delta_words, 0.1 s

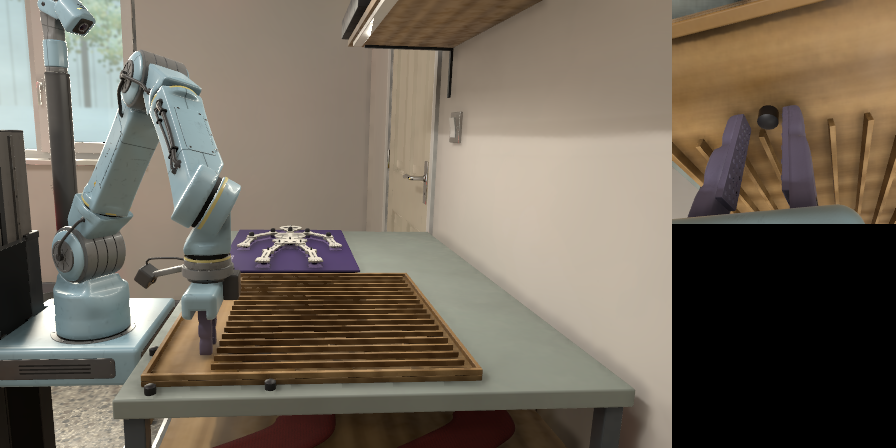R -174 289 685, 0 100 0, -8 0 100, 25. Base. Camera 1173, 0 18 98, 100 -2 0

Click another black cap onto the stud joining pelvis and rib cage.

R down 2
